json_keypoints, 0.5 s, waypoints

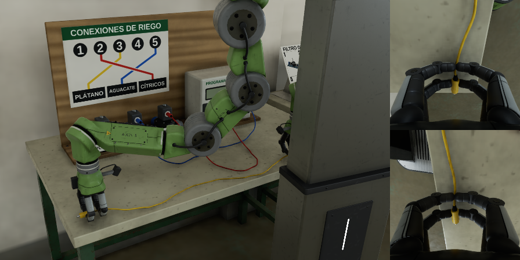R 310 -174 15, 0 0 -100, 99 16 0, 0, tips 18 -7 128, 18 7 128, -18 12 130, -18 -12 129. L 193 571 15, 0 0 -100, -99 -16 0, 0, tips 19 8 128, 18 -6 127, -18 -11 129, -18 13 130. Base. Camera -801 646 704, 85 -33 -40, -36 -93 1
{"right": {"points": [309.6, -174.2, 135.1, 299.8, -175.9, 15.1, 319.5, -172.6, 15.1], "thumb": [18.3, -7.2, 128.4], "index": [18.4, 6.7, 127.5], "middle": [-18.4, 12.1, 130.2], "ring": [-18.4, -12.5, 129.5]}, "left": {"points": [193.7, 571.4, 134.5, 183.6, 569.7, 14.6, 203.3, 572.9, 14.5], "thumb": [18.6, 7.6, 128.0], "index": [18.4, -6.3, 127.1], "middle": [-18.4, -11.3, 128.8], "ring": [-18.4, 13.1, 130.0]}, "base": [0.0, 0.0, 0.000]}

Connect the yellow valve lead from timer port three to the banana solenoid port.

{"right": {"points": [308.6, -169.2, 154.2, 298.7, -170.7, 34.3, 318.4, -167.5, 34.2], "thumb": [18.3, -6.4, 129.0], "index": [18.4, 6.1, 128.4], "middle": [-18.4, 5.4, 128.3], "ring": [-18.4, -6.1, 128.0]}, "left": {"points": [195.0, 566.3, 153.8, 184.8, 564.2, 33.8, 204.5, 567.3, 33.7], "thumb": [18.7, 5.9, 127.9], "index": [18.4, -5.5, 128.2], "middle": [-18.4, -4.8, 128.2], "ring": [-18.4, 4.4, 128.1]}, "base": [0.3, 0.0, 0.000]}
